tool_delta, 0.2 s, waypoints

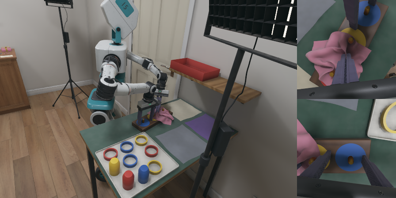R 30 681 936, -5 100 6, -80 0 -60, 89. L 118 676 1056, -6 91 -40, -99 0 15, 2. Base. Camera 723, 4 48 88, 100 -8 0

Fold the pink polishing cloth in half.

R503504518500498500501 L498497501502499501499 B500500500
